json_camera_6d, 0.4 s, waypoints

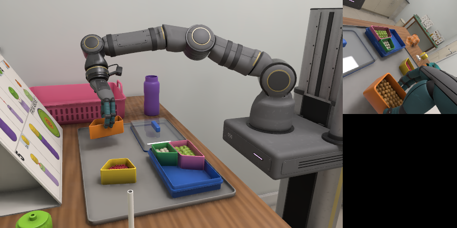R -182 19 818, -8 95 29, 45 30 -84, 45, tips 13 10 105, 17 67 105, 3 68 106. Base. Camera 368, 2 -95 -32
{"arm": {"position": [-0.182, 0.019, 0.818], "rotation": [0.888, -0.066, 0.455, 0.453, 0.295, -0.841], "gripper": 0.045, "thumb": [0.013, 0.010, 0.105], "index": [0.017, 0.067, 0.105], "middle": [0.003, 0.068, 0.106]}, "base": [0.000, 0.000, 0.000]}

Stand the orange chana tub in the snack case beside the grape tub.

{"arm": {"position": [-0.118, 0.019, 0.768], "rotation": [0.996, 0.074, 0.057, 0.030, 0.324, -0.946], "gripper": 0.030, "thumb": [0.014, 0.022, 0.104], "index": [0.017, 0.059, 0.104], "middle": [0.003, 0.063, 0.105]}, "base": [0.000, 0.000, 0.000]}
